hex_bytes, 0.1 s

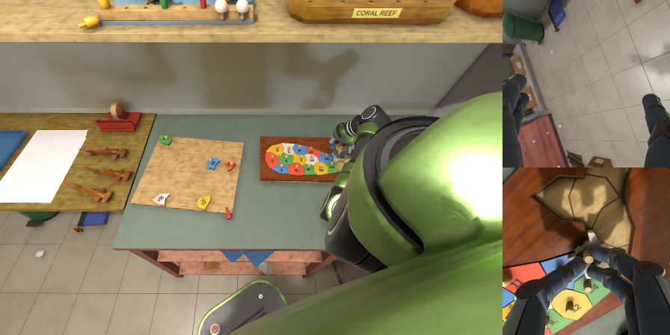R 371 764 590, 7 100 -1, 83 -6 -55, 2, tips 0 -8 145, 12 15 147, -12 7 146. L -530 816 -216, -43 80 43, 68 60 -42, 126, tips 0 75 145, 12 -74 147, -12 -74 147. Base. Head -32 56. Camera 819, 0 83 56, 100 0 0

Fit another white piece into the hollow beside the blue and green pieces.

8027FF81C800800800FFF800800800800800800800800800800800800800800800000800800800800800800800800800800800800800800
